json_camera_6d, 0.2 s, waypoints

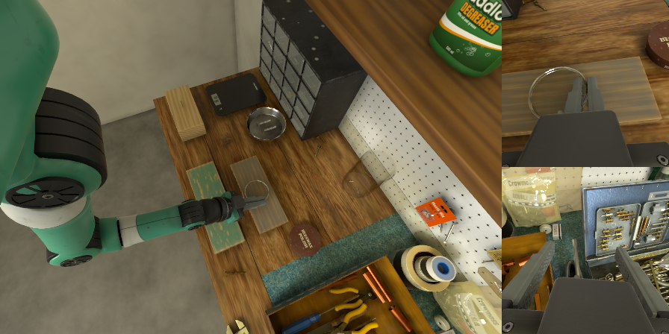R 348 465 432, 84 18 51, 7 90 -43, 80. L 33 108 763, 75 -5 66, 37 85 -36, 5. Base. Camera 781, 0 -43 -90
{"right": {"position": [0.348, 0.465, 0.432], "rotation": [0.539, -0.394, -0.745, 0.071, 0.902, -0.426], "gripper": 0.080}, "left": {"position": [0.033, 0.108, 0.763], "rotation": [0.544, -0.519, -0.659, 0.374, 0.853, -0.363], "gripper": 0.005}, "base": [0.000, 0.000, 0.000]}

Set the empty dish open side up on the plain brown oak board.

{"right": {"position": [0.348, 0.465, 0.432], "rotation": [0.539, -0.394, -0.745, 0.071, 0.902, -0.425], "gripper": 0.080}, "left": {"position": [0.033, 0.109, 0.765], "rotation": [0.545, -0.521, -0.657, 0.375, 0.852, -0.365], "gripper": 0.006}, "base": [0.000, 0.000, 0.000]}
